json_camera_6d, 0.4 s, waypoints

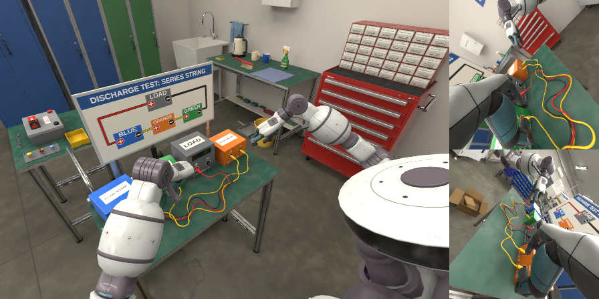R 169 -30 1087, -26 56 79, -86 23 -45, 20, tips 24 30 134, 25 86 135, 9 54 92. L -174 140 863, -25 57 78, -58 56 -59, 20, tips 24 -30 133, 25 -86 135, 9 -55 92. Base. Camera 1571, 1 -79 -61
{"right": {"position": [0.169, -0.030, 1.087], "rotation": [0.433, 0.796, -0.424, -0.863, 0.231, -0.449], "gripper": 0.020, "thumb": [0.024, 0.030, 0.134], "index": [0.025, 0.086, 0.135], "middle": [0.009, 0.054, 0.092]}, "left": {"position": [-0.174, 0.140, 0.863], "rotation": [0.776, 0.600, -0.194, -0.579, 0.557, -0.595], "gripper": 0.020, "thumb": [0.024, -0.030, 0.133], "index": [0.025, -0.086, 0.135], "middle": [0.009, -0.055, 0.092]}, "base": [0.000, 0.000, 0.000]}

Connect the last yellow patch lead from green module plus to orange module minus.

{"right": {"position": [0.218, -0.061, 1.060], "rotation": [0.271, 0.821, -0.503, -0.931, 0.089, -0.355], "gripper": 0.044, "thumb": [0.021, 0.013, 0.151], "index": [0.021, 0.103, 0.153], "middle": [0.009, 0.054, 0.093]}, "left": {"position": [-0.176, 0.136, 0.799], "rotation": [0.875, 0.478, -0.080, -0.413, 0.650, -0.637], "gripper": 0.042, "thumb": [0.021, -0.014, 0.151], "index": [0.022, -0.100, 0.151], "middle": [0.009, -0.055, 0.093]}, "base": [0.000, 0.000, 0.000]}
